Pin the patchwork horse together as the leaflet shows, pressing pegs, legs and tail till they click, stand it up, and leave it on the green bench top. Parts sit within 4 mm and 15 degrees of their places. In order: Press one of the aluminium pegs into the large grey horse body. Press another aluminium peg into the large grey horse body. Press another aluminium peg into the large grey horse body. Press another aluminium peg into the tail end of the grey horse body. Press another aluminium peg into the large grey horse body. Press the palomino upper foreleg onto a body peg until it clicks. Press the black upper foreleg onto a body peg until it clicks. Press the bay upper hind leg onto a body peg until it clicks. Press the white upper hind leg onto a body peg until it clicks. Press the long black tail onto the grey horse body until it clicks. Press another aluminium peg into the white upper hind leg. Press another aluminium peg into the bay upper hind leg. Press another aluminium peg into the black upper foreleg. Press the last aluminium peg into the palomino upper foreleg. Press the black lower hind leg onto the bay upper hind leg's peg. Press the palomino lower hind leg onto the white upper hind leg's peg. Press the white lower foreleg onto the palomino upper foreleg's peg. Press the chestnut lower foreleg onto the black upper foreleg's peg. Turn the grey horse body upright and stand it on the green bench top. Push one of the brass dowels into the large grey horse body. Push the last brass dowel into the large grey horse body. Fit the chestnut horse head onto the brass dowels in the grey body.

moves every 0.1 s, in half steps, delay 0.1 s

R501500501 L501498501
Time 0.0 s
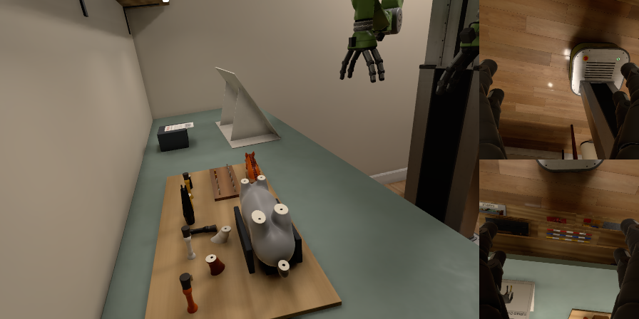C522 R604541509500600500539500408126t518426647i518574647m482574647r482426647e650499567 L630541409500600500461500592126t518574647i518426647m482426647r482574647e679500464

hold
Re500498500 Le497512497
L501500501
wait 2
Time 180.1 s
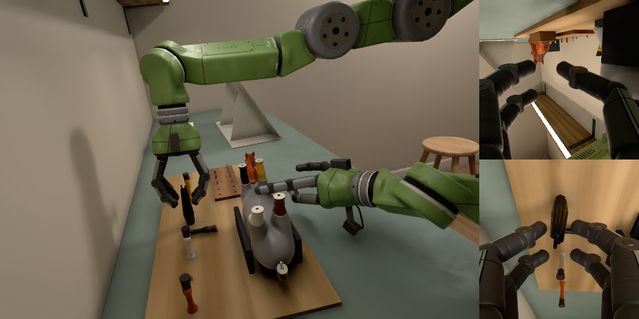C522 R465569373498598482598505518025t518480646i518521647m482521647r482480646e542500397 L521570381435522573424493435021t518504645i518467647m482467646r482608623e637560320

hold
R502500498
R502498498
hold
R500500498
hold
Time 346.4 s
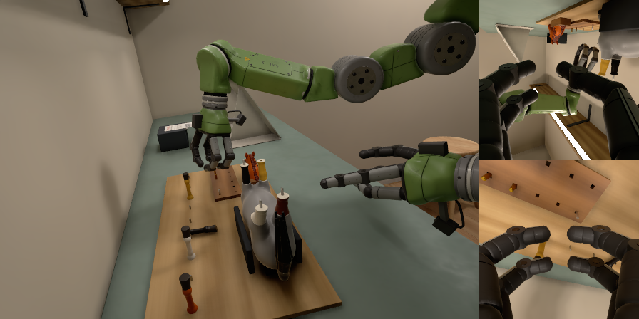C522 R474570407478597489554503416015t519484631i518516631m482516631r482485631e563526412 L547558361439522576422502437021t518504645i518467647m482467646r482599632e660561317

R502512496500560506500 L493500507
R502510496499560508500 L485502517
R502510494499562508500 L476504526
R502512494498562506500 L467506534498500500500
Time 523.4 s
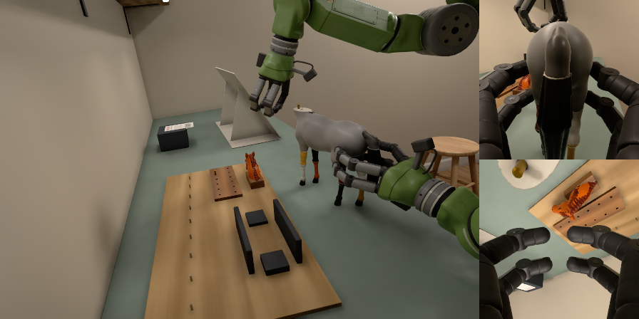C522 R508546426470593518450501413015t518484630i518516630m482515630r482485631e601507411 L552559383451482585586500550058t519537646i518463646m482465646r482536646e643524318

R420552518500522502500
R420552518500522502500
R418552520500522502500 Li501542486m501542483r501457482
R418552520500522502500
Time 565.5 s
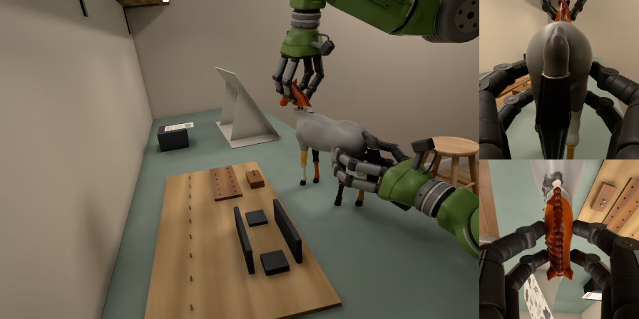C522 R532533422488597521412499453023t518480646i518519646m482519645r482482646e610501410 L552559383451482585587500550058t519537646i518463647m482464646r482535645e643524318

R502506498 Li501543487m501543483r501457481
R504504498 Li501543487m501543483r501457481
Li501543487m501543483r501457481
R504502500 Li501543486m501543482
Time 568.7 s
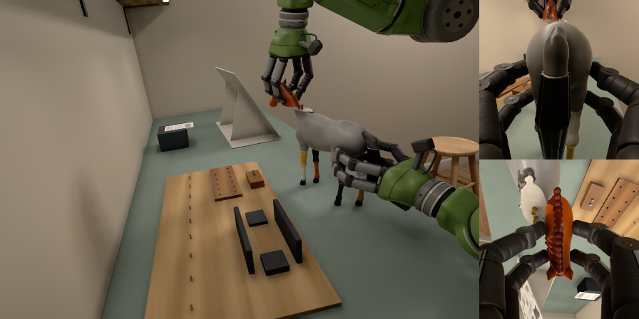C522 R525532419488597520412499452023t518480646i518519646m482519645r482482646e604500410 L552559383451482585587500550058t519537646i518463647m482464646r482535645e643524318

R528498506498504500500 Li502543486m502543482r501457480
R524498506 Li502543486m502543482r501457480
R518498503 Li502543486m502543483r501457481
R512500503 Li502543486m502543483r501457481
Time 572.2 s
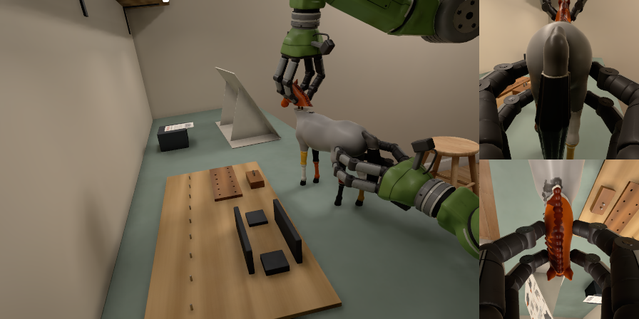C522 R532533421489598518411499454023t518480646i518519646m482519645r482482646e610501410 L552559383451482585586500550058t519537646i518463647m482464646r482535645e643524318

Rt500522490m500470486r500531485 Li502543486m502543483r502457481
R502504502 Li502543486m502543483r502457481
Li502543486m502543483r502457481
Li502543486m502543483r502457481
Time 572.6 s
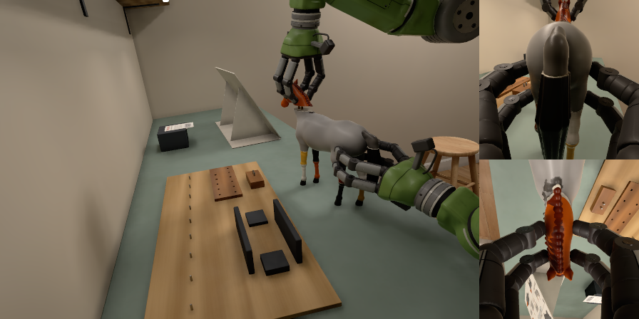C522 R532533421489598518411499454023t518481646i518520646m482519646r482482646e610501410 L552559383451482585586500550058t519537646i518463647m482464646r482535645e643524318

R504504500 Li502543486m502543483r502457481
Li502543486m502543483r502457481
R504504498 Li502543486m502543483r502457481
Li502543486m502543483r502457481
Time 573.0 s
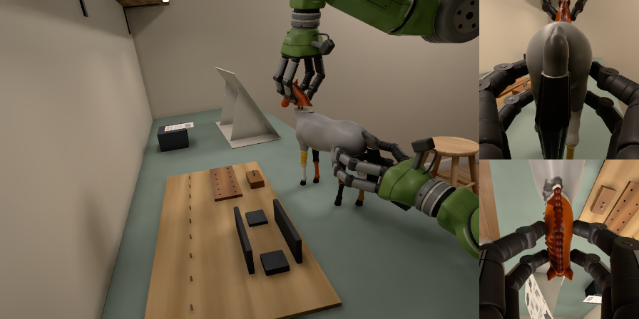C522 R532533421489598518411499454023t518481646i518520646m482519646r482482646e610501410 L552559383451482585587500550058t519537646i518463647m482464646r482535645e643524318

R504504498 Li502543486m502543483r502457481
R504504498 Li502543486m502543483r502457481
R504504498 Li502543486m502543483r502457481
R504504498 Li502543486m502543483r502457481
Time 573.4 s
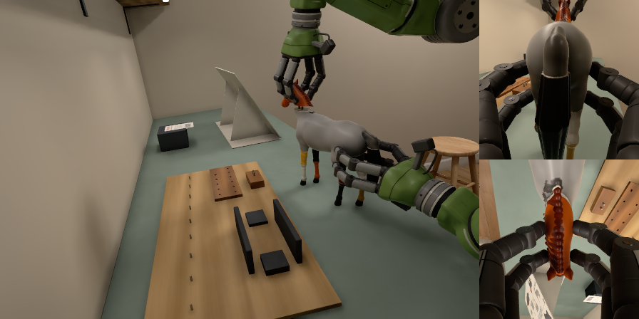C522 R532533421489598518411499454023t518481646i518520646m482519646r482482646e610501410 L552559383451482585586500550058t519537646i518463647m482464646r482535645e643524318

Li502543486m502543483r502457481
Li502543486m502543483r502457481
Li502543486m502543483r502457481
R504504500 Li502543486m502543483r502457481
R502504502 Li502543486m502543483r502457481
Li502543486m502543483r502457481
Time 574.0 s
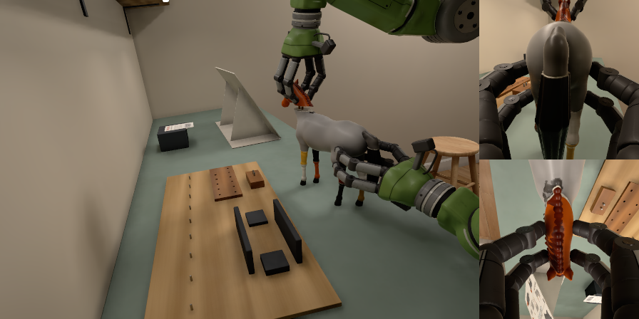C522 R532533421489598519411499454023t518481646i518520646m482519646r482482646e610501410 L552559383451482585587500550058t519537646i518463647m482464646r482535645e643524318

Li502543486m502543483r502457481
Li502543486m502543483r502457481
Li502543486m502543483r502457481
R502504502 Li502543486m502543483r502457481
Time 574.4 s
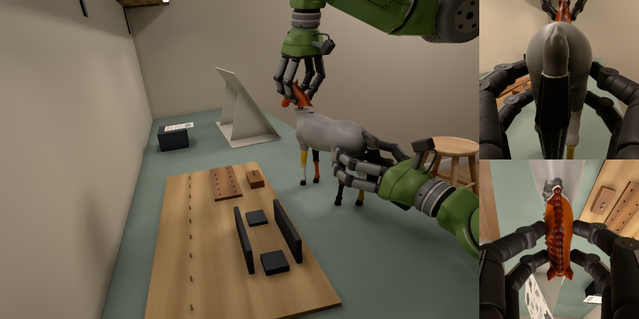C522 R532533421489598518411499454023t518481646i518520646m482519646r482482646e610501410 L552559383451482585587500550058t519537646i518463647m482464646r482535645e643524318

Li502543486m502543483r502457481
Li502543486m502543483r502457481
Li502543486m502543483r502457481
Li502543486m502543483r502457481
Li502543486m502543483r502457481
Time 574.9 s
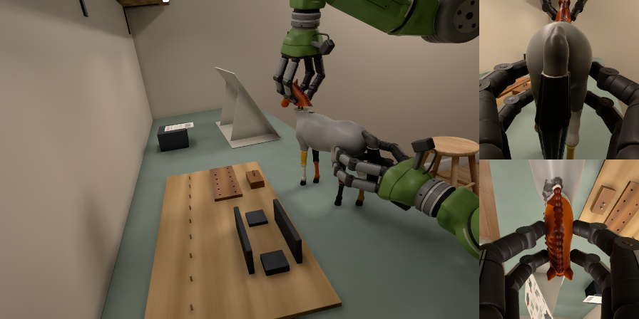C522 R532533421489598518411499454023t518481646i518520646m482519646r482482646e610501410 L552559383451482585587500550058t519537646i518463647m482464646r482535645e643524318

Li502543486m502543483r502457481
R504504502 Li502543486m502543483r502457481
Li502543486m502543483r502457481
Li502543486m502543483r502457481
R502504502 Li502543486m502543483r502457481
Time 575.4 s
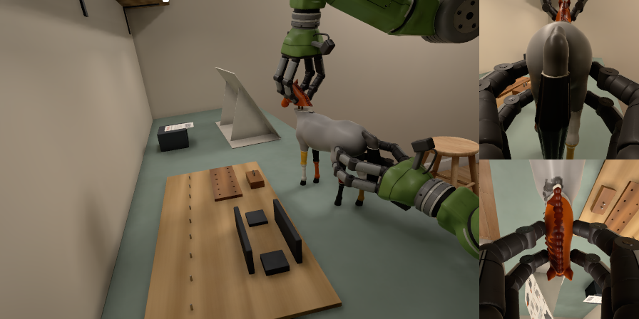C522 R532533422489598518411499454023t519481646i518520646m482519646r482482646e610501410 L552559383451482585587500550058t519537646i518463647m482464646r482535645e643524318

Li502543486m502543483r502457481
Li502543486m502543483r502457481
Li502543486m502543483r502457481
Li502543486m502543483r502457481
Li502543486m502543483r502457481
Li502543486m502543483r502457481
R502502502 Li502543486m502543483r502457481
R502498500 Li502543486m502543483r502457481
R502496500 Li502543486m502543483r502457481
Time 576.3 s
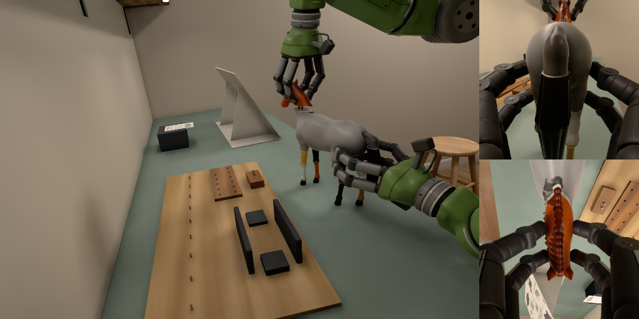C522 R532533422489598518411499454023t519481646i518520646m482519646r482482646e610501410 L552559383451482585587500550058t519537646i518463647m482464646r482535645e643524318

Li502543486m502543483r502457481
R502496498 Li502543486m502543483r502457481
Li502543486m502543483r502457481
Li502543486m502543483r502457481
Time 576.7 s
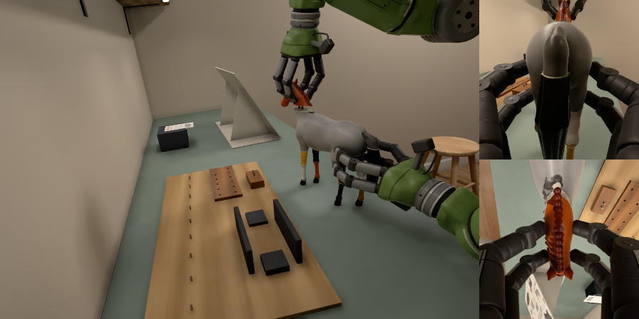C522 R532533422490598518411499454023t519481646i518519646m482519646r482482646e610501410 L552559383451482585587500550058t519537646i518463647m482464646r482535645e643524318

R504500500 Li502543486m502543483r502457481
Li503543486m502543483r502457481
R502502500 Li503543486m502543483r502457481
Li503543486m502543483r502457481
R502502500 Li503543486m502543483r502457481
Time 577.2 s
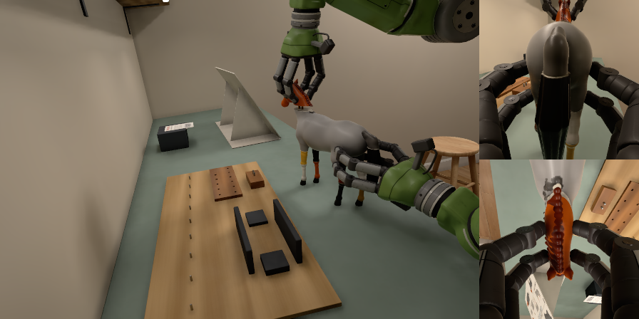C522 R532533422490598518411499454023t519481646i518519646m482519646r482482646e610501410 L552559383451482585587500550058t519537646i518463647m482464646r482535645e643524318

Li503543486m502543483r502457481
R502502500 Li503543486m502543483r502457481
Li503543486m502543483r502457481
Li503543486m502543483r502457481
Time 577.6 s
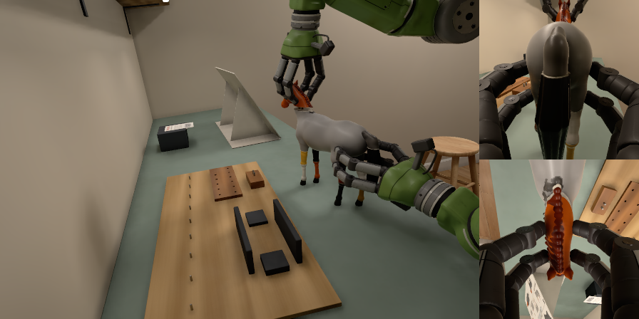C522 R532534422490598518411499454023t519481646i518519646m482519646r482482646e610502410 L552559383451482585587500550058t519537646i518463647m482464646r482535645e643524318

Li503543486m502543483r502457481
Li503543486m502543483r502457481
Li503543486m502543483r502457481
Li503543486m503543483r502457481
R502502498 Li503543486m503543483r502457481
R502506498 Li503543486m503543483r502457481
R502506500 Li503543486m503543483r502457481
R502504500 Li503543486m503543483r502457481
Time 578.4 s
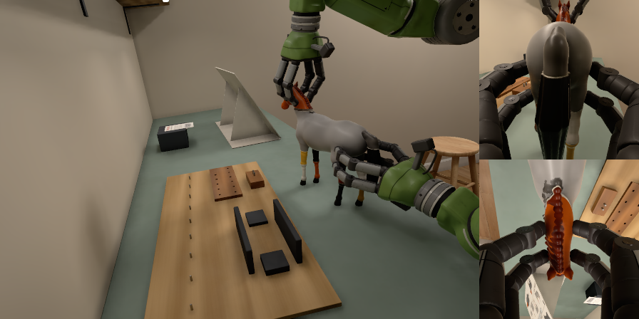C522 R532535421490598518411499454023t519481646i518519646m482519646r482482646e610502410 L552559383451482585587500550058t519537646i518463647m482464646r482535645e643524318

R502504500 Li503543486m503543483r502457481
R504504500 Li503543486m503543483r502457481
R504504500 Li503543486m503543483r502457481
R504504500 Li503543486m503543483r502457481
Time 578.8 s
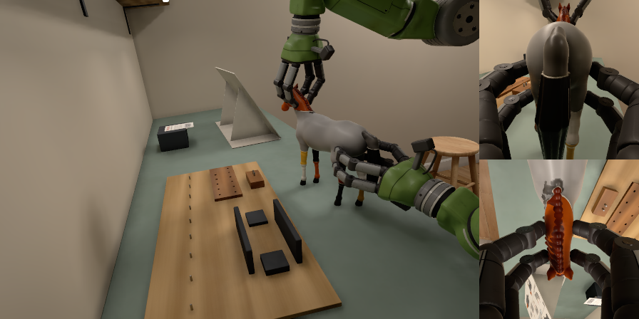C522 R532536422490598518411499454023t519481646i518519646m482519646r482482646e610503410 L552559383451482585587500550058t519537646i518463647m482464646r482535645e643524318

R502506500 Li503543486m503543483r502457481
Li503543486m503543483r502457481
R504506498 Li503543486m503543483r502457481
Li503543486m503543483r502457481
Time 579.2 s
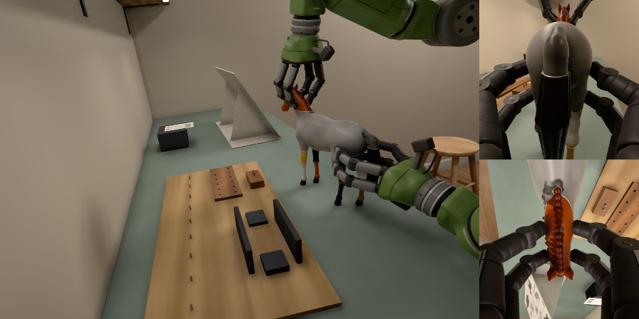C522 R532536422489598519411499454023t519481646i518520646m482519646r482482646e610503410 L552559383451482585587500550058t519537646i518463647m482464646r482535645e643524318

Li503543486m503543483r502457481
Li503543486m503543483r502457481
L502498500500500500500i503543486m503543483r502457481
Lt499472494i503543486m503543483r502457481
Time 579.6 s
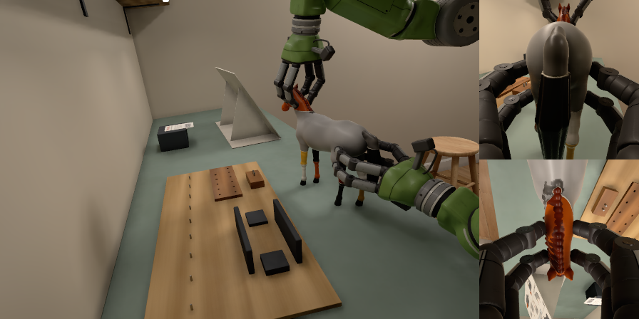C522 R532536422489598519411499454023t519481646i518520646m482519646r482482646e610503410 L552559383451482585587500550058t519537646i518463647m482464646r482535645e643524318

Li503543486m503543483r502457481
Li503543486m503543483r502457481
L502498500500500500500i503543486m503543483r502457481
Lt500472493i503543486m503543483r502457481
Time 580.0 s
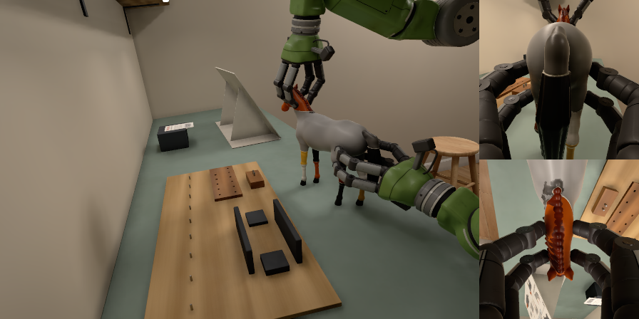C522 R532536422489598519411499454023t519481646i518520646m482519646r482482646e610503410 L552559383451481585587500550058t518537647i518463647m482464646r482535645e643524318

Li503543486m503543483r502457481
Li503543486m503543483r502457481
Rt500515494i500477491m500478491r500522491 Lt500480496i502531492m502532490r502468489
R504502498t500505499i500493498m500493498r500507498 L502500500t500494499i501510499m501510498r501490498
Rt500499500i500501500m500501500r500499500 Lt500501500i500499500m500499500r500501500
R502500498t500499500i500501500m500501500r500499500 Lt500501500i500499500m500499500r500501500
Rt500498500i500501500m500501500r500498500 Lt500502500i500499500m500499500r500501500
R502498500t500498500i500502500m500502500r500498500 Lt500502500i500498500m500498500r500501500
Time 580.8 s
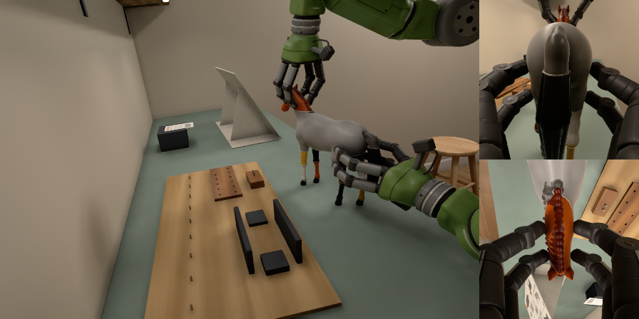C522 R532536421490598519411499454027t519479646i518522647m482521646r482480646e610503410 L552559383451481585587499550062t518539647i518461647m482462646r482538645e643524318

Rt500494500i500506500m500506500r500492500 Lt500506500i500494500m500494500r500506500
Rt500487500i500512500m500512500r500487500 Lt500511500i500488500m500487500r500513501
Rt500484500i500515500m500516500r500483500 L502498498t500515500i500484499m500484500r500518501
R502492498t500489500i500512500 L507498491498500500500t500517500i500483500m500482500r500518501
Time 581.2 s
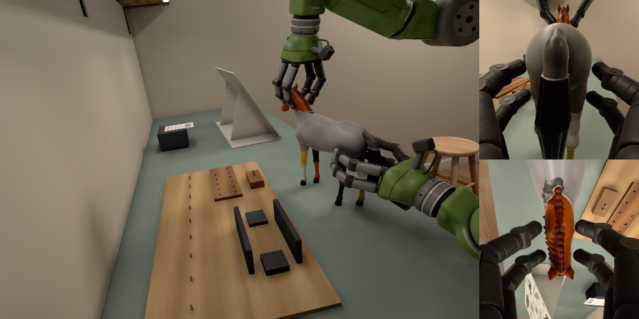C522 R532536422490598518411499454038t519472646i518527647m482526646r482474646e610503410 L552559383451481585587500550073t518545647i518456647m482457647r482543646e643524318

R498482498 L512496479496500500500t500513500i500486499m500486500r500514500
R494468498 L521492464t500508500
R492456497t500499500 L532486450
R490452495 L544480431i500499500
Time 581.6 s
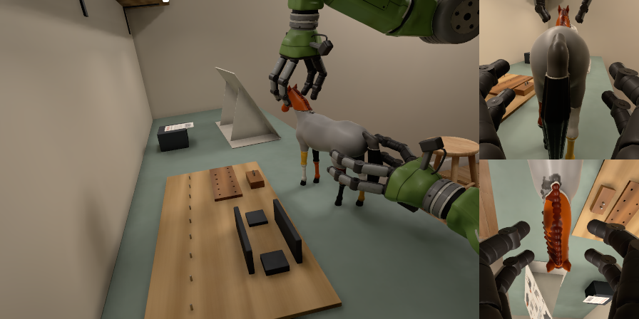C522 R531532421490598518411499454061t519462646i518538647m482538646r482461646e609501410 L554558379451483585587500550108t518562647i518438647m482438647r482561647e648524317

R490454495e486460499 L549476420e534502499
R494464498 L542478431e546498508
R496478500 L532484452
R500490500 L520490472
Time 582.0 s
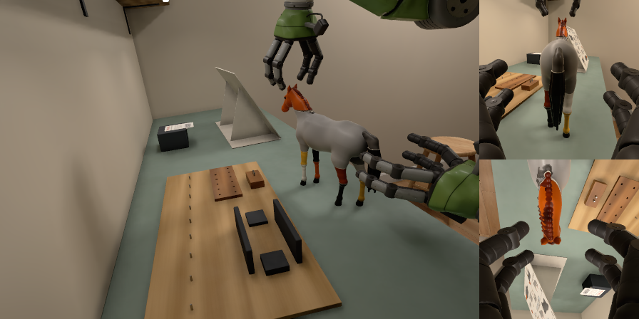C522 R529523421490598518411499454062t519461646i518539647m482539646r482461646e606494410 L563554364451483585587500550110t518563647i518437646m482437647r482563647e659524317

L511494483
hold
L502498496
R502500500
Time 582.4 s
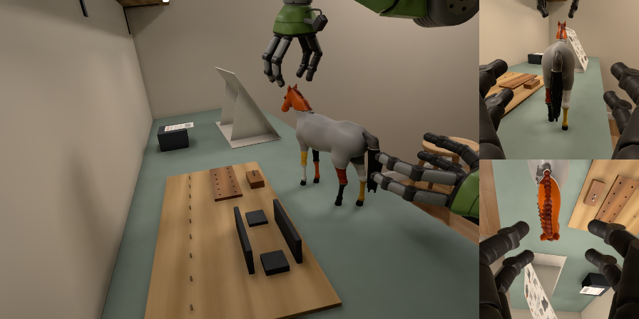C522 R528522421490598518411499454062t519461646i518539647m482539646r482461646e605493410 L566553359451483585587500550110t518563647i518437647m482437647r482563647e662524319

hold
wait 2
L502500502
hold
L500500500
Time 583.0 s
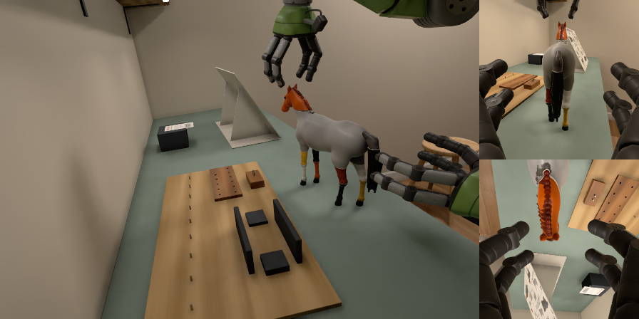C522 R528522421490598518411499454062t519461646i518539647m482539646r482461646e605493410 L566553359451483585587500550110t518563647i518437647m482437647r482563647e661524319

hold
hold
R502498500
R498492498
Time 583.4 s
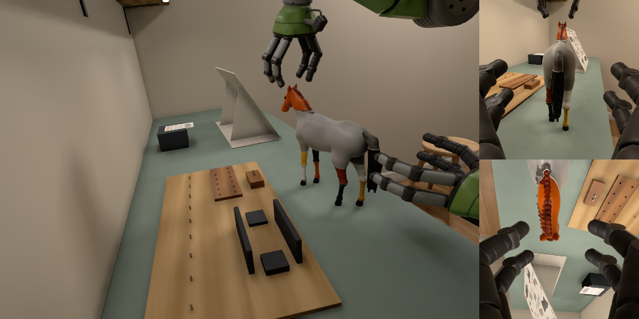C522 R528522421490598518411499454062t519461646i518539647m482539646r482461646e605493410 L565553359451483585587500550110t518563647i518437647m482437647r482563647e661524319

R492486497
R485482491502504502500
R475482482504510502500
R460488469508520501500
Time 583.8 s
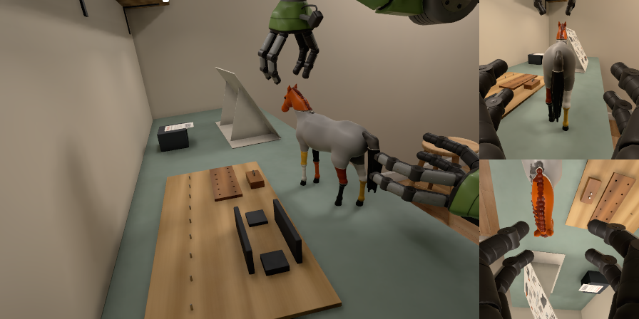C522 R526520419489597520410499456062t519461646i518539647m482539646r482461646e603491410 L565553359451483585587500550110t518563647i518437647m482437647r482563647e661524319

R449494456510528503500
R444498449512532503500
R446500450512532503500e438472471 Le498500500
R457498458510526505500e450472474
